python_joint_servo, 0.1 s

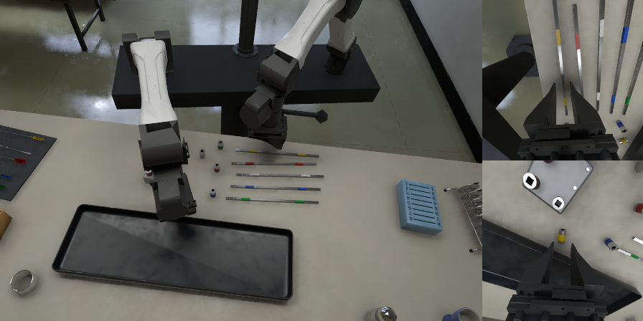R joints 7 59 44 76 90 -5, 515 -246 53, 1 0 -100, -21 98 0, 30. L joints 45 37 84 59 91 -54, 369 50 52, 2 1 -100, 99 -15 2, 25. Camera 897 -166 747, -56 12 -82, 11 99 7
right.servo_j([0.126, 1.035, 0.764, 1.330, 1.572, -0.083])
right.gripper.move(0.030)
left.servo_j([0.777, 0.646, 1.466, 1.023, 1.590, -0.945])
left.gripper.move(0.025)

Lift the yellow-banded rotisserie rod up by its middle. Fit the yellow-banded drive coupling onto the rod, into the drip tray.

right.servo_j([0.120, 1.038, 0.819, 1.284, 1.566, -0.087])
left.servo_j([0.774, 0.671, 1.488, 0.984, 1.582, -0.948])
